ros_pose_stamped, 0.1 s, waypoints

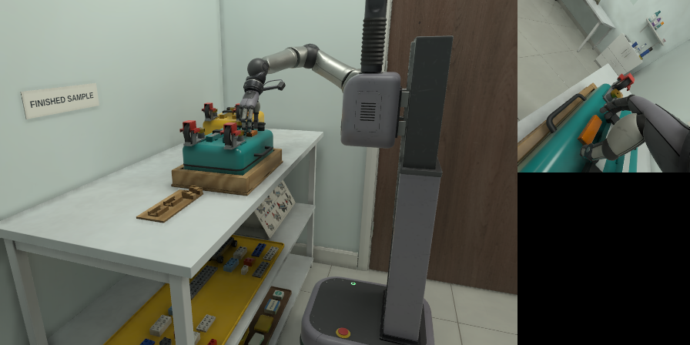R 401 93 916, 0 0 -100, 1 100 0, 58, tips 12 4 104, 20 75 105, 5 75 106, -9 34 55. Base. Camera -31 1214 1153, 33 -89 -31, -94 -34 -1
pose: {position: {x: 0.4007, y: 0.0934, z: 0.9158}, orientation: {x: -0.004, y: -1.000, z: -0.001, w: 0.001}}
gripper: {position: 0.0585}
thumb: {thumb_x: 0.0123, thumb_y: 0.0037, thumb_z: 0.1045}
index: {index_x: 0.0197, index_y: 0.0748, index_z: 0.1054}
middle: {middle_x: 0.0048, middle_y: 0.0747, middle_z: 0.1056}
ring: {ring_x: -0.0086, ring_y: 0.0336, ring_z: 0.0553}
base: {forward: 0.0000, left: 0.0000, turn_left: 0.000}

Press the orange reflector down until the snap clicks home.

pose: {position: {x: 0.3999, y: 0.0942, z: 0.9153}, orientation: {x: -0.005, y: -1.000, z: -0.001, w: 0.001}}
gripper: {position: 0.0231}
thumb: {thumb_x: 0.0124, thumb_y: 0.0219, thumb_z: 0.1046}
index: {index_x: 0.0197, index_y: 0.0578, index_z: 0.1055}
middle: {middle_x: 0.0058, middle_y: 0.0567, middle_z: 0.1057}
ring: {ring_x: -0.0086, ring_y: 0.0336, ring_z: 0.0554}
base: {forward: 0.0000, left: -0.0009, turn_left: 0.000}
